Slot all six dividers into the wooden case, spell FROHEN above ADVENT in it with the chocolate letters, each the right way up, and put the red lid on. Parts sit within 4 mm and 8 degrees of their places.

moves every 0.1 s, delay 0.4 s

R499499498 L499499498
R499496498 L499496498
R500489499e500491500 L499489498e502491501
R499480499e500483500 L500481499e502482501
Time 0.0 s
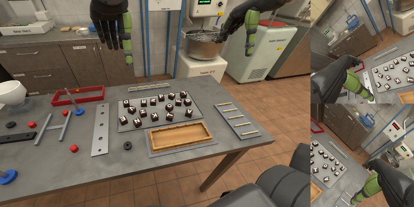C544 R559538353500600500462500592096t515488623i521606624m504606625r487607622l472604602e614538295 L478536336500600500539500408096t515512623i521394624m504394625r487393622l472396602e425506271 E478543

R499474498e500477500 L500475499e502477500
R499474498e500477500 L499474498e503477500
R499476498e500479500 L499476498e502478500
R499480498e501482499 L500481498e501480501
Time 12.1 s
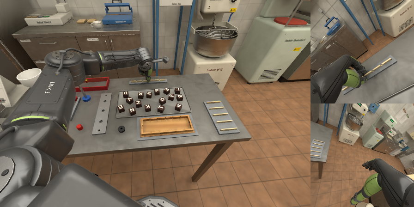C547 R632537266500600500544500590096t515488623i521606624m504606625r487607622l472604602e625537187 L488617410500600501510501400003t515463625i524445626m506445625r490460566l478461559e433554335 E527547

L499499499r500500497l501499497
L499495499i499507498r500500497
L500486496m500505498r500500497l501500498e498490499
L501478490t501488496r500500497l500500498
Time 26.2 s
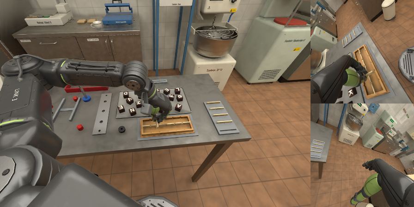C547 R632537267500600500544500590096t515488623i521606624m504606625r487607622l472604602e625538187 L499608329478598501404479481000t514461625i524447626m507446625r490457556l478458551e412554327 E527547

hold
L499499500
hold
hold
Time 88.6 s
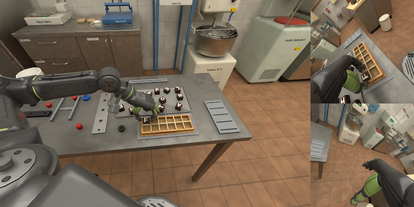C547 R632535267500600500544500590096t515488623i521606624m504606625r487607622l472604602e625537187 L489611333499600500401499490037t515479624i524427625m507427625r490460566l479461559e394560311 E527547

L468503528500481500500
L476510521500485500500
L486512513500491500500
L494509505
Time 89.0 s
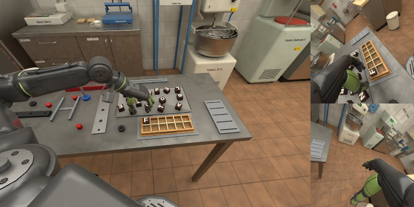C547 R632536267500600500544500590096t515488623i521606624m504606625r487607622l472604602e625537187 L482603339500600500403500475037t515479624i524427625m507427625r490460566l479461559e389557306 E527547

L499504501501499500500
hold
L500500499500500500500
hold
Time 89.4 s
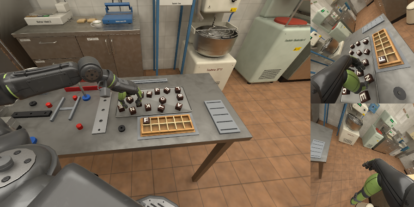C547 R632535267500600500544500590096t515488623i521606624m504606625r487607622l472604602e625537187 L472606348500600500411500454037t515479624i524427625m507427625r490460566l479461559e386555301 E527547

hold
hold
hold
hold
L500502500500501500500
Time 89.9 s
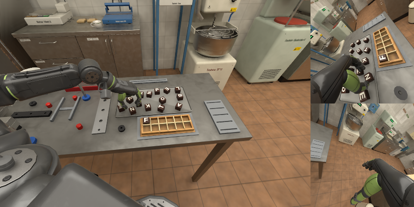C547 R632535267500600500544500590096t515488623i521606624m504606625r487607622l472604602e625537187 L472608349500600500411500454037t515479624i524427625m507427625r490460566l479461559e385555300 E527547

L500506500
L499510499500501500500
L499511499500501500500
L499510500
L500509500
L500505500
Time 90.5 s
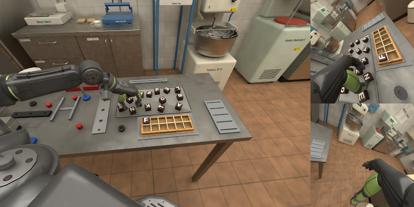C547 R632535267500600500544500590096t515488623i521606624m504606625r487607622l472604602e625537187 L472610349500600500411500455037t515479624i524427625m507427625r490460566l479461559e386556301 E527547

L500502500t500495500i500505500m500505500
hold
Li500505500m500505500
Lt500496500i500505500m500505500
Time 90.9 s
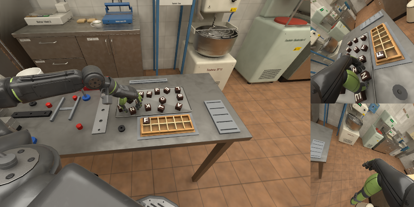C547 R632535267500600500544500590096t515488623i521606624m504606625r487607622l472604602e625537187 L472614349500600500411500455037t515479624i524427625m507427625r490460566l479461559e386556301 E527547

Li500505500m500505500
Lt500501500i500501500m500501500
Lt500495499i500502499m499502499r500500499l500500499
Lt501492498i500503499m499503498r500500497l500500497
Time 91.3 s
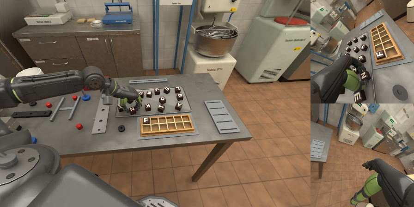C547 R632535267500600500544500590096t515488623i521606624m504606625r487607622l472604602e625537187 L472615349500600500411500455027t515474624i524432626m507432625r490460566l479461559e386556301 E527547

Ll501500497
L499497499t501492498i499504499r500500497
L500493499m500504499r500500497l501499498
L501485500l500500498
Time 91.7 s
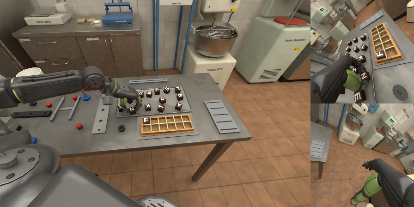C547 R632535267500600500544500590096t515488623i521606624m504606625r487607622l472604602e625537187 L472615349500600500411500455025t515474624i524434625m506434626r490460565l478461559e386556301 E527547

L503478499500501500500t500493499r500500497l500500498
L513475497499503500500l500500498
L526475495497505501500
L541479493496507502500m500503499r500499499l500499499e528507536
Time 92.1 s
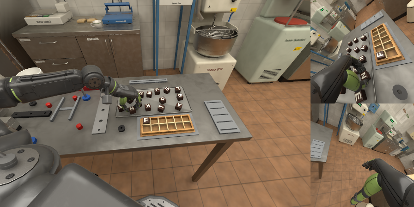C547 R632535267500600500544500590096t515488623i521606624m504606625r487607622l472604602e625537187 L472613349500600500411500455024t515473624i523434625m506434625r490460561l479460555e386556301 E527547

L553483491496508502500e539507543
L559487490495510502500e548507545
L561492489495511502500r499499499l500499499e556505543
L562498488495510503500
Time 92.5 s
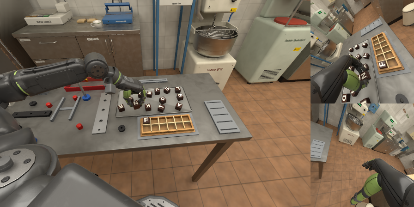C547 R632535267500600500544500590096t515488623i521606624m504606625r487607622l472604602e625537188 L480602347499600497408498460024t515474624i523434625m506434625r490460559l479460553e389557306 E527547

L561502488496510503500
L556506489496510502500
L548510489497508502500
L534514492498506501500
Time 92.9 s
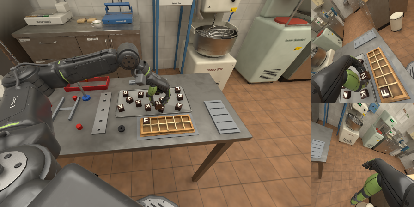C547 R632536267500600500544500590096t515488623i521606624m504606625r487607622l472604602e625536187 L506598343494599490404492475024t515474624i523434625m506434625r490459558l478459552e409560324 E527547

L522515495499504500500
L510511498
L502506499500500500500
hold
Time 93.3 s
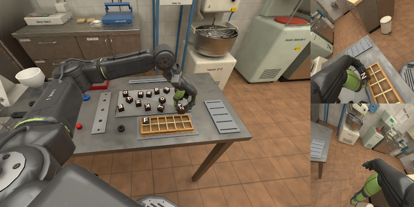C547 R632535266500600500544500590096t515488623i521606624m504606625r487607622l472604602e624536187 L528602338488598486402486488024t515474624i523434625m506434625r490459558l478459552e434562335 E527547

hold
hold
hold
hold
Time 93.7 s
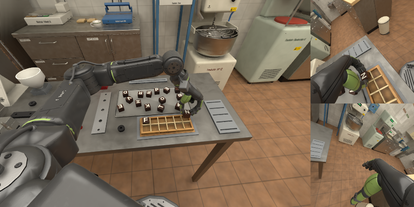C547 R632535266500600500544500590096t515488623i521606624m504606625r487607622l472604602e625536187 L533606337487598485401486491024t515474624i523434625m506434625r490459558l478459552e441565336 E527547

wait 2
L499503500499501500500
L499507500
L499507499
L499505500500500500500e501500500
L500504501e504497501
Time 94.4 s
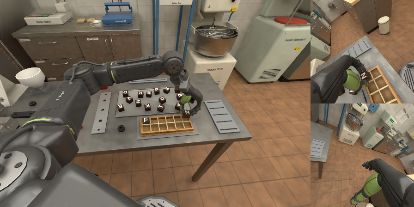C547 R632535266500600500544500590096t515488623i521606624m504606625r487607622l472604602e625536187 L533606337487598485401486491024t515474624i523434625m506434625r490459558l478459552e441565336 E527547

L502503503e502501500
L500503501503500496500e497503499
L497503499507500493500
L495505496510500492500
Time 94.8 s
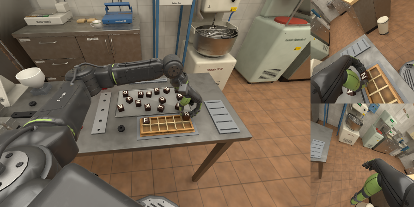C547 R632535266500600500544500590096t515488623i521606624m504606625r487607622l472604602e625536187 L533610338487598484401485492024t515474624i523434625m506434625r490459558l478459552e441566336 E527547

L495506494511500492500
L496503496507500495500
L498500498502500498500
hold
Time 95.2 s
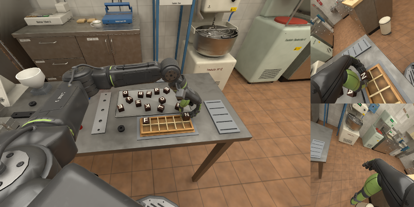C547 R632536266500600500544500590096t515488623i521606624m504606625r487607622l472604602e625536187 L533612338493599491401492491024t515474624i523434625m506434625r490459558l478459552e439567335 E527547

hold
Lt500494499i500503500m500502500r500499500
Lt500498500i500501500m500501500
Lt500501500i500499500m500499500r500501500
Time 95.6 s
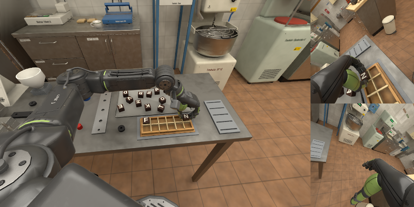C547 R632535266500600500544500590096t515488623i521606624m504606625r487607622l472604602e625537187 L533613337499600499400499491024t515474624i523434625m506434625r490459558l478459552e434569334 E527547

Lt500503500i500497500m500497500r500501500
Lt500505500i500495500m500495500
Lt500505500i500495500m500495500r500500503l500500502
Lt500502500r500501504l500500503
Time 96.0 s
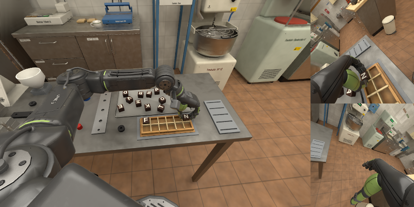C547 R632536266500600500544500590096t515488623i521606624m504606625r487607622l472604602e625536187 L533613337499600499400499491025t515474625i524434626m506434626r490458558l478459552e434569334 E527547

Ll501502505
Lr500500502l500501503
Lr500500502
Lr500500502l500500502
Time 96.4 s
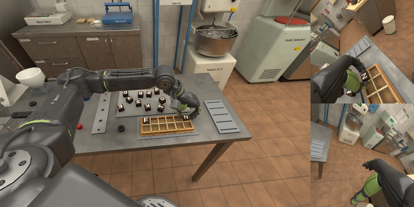C547 R632535266500600500544500590096t515488623i521606624m504606625r487607622l472604602e625536187 L533613337499600499400499491036t514479625i524429626m506429626r490459559l478459553e434569334 E527547

Lr500500502
Lr500500502
L499497500r500500502
L498493500l501501501
L497485501500499500500
L495478504500498500500
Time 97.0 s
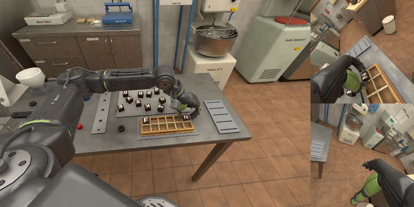C547 R632535266500600500544500590096t515488623i521606624m504606625r487607622l472604602e625536187 L533613337499600499400499491036t515479625i524428626m506428626r490460564l478460558e434569334 E527547

L487477513500493500500
L478479523500488500500
L468484534500483499500
L462490543501479499500
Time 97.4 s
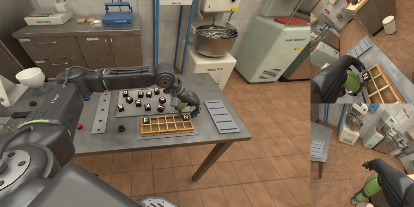C547 R632536266500600500544500590096t515488623i521606624m504606625r487607622l472604602e625536187 L533610338499600499400499490036t515479625i524428626m506428626r490460566l479461559e434567334 E527547

L461499544501479500500
L465507538500481500500e479497491
L474513528500486500500
L484514518501491500500
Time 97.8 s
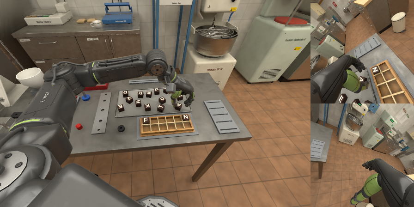C547 R632536266500600500544500590096t515488623i521606624m504606625r487607622l472604602e624536187 L524601347500600499404500474036t515479625i524428626m506428626r490460566l479461559e426563333 E527547

L491512509
L496507502
L499502499500500500500
hold
